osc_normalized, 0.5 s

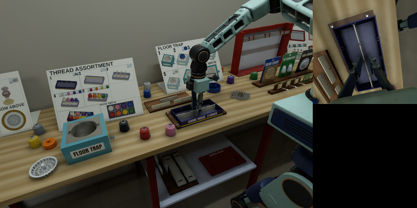R 426 218 831, 1 1 -100, -100 -1 -1, 24. Base. Camera -217 626 1339, 81 -26 -52, -35 -93 -8

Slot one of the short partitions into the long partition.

[0.044, 0.057, 0.201, 0.000, 0.000, 0.000, 0.65, 0.000, 0.000, 0.000]
